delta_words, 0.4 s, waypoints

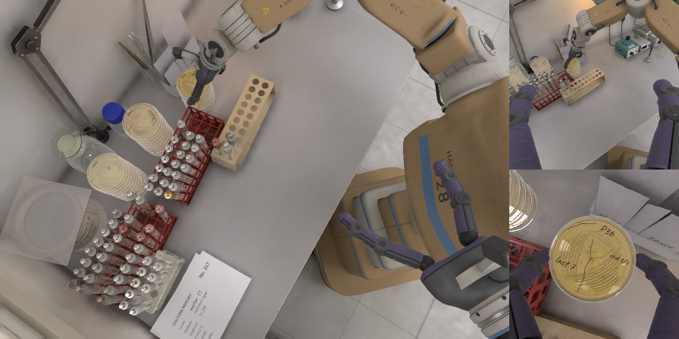R -187 814 439, -46 89 7, 14 0 99, 90, tips 0 -55 146, 0 52 146. L 174 438 68, -43 41 80, 88 1 47, 126, tips 0 75 146, 0 -74 147. Camera 905, -3 97 23, 100 3 0

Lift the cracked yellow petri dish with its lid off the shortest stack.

R right 0 tipaway 0 close 17t500506501i500487500 L right 0 tipaway 0
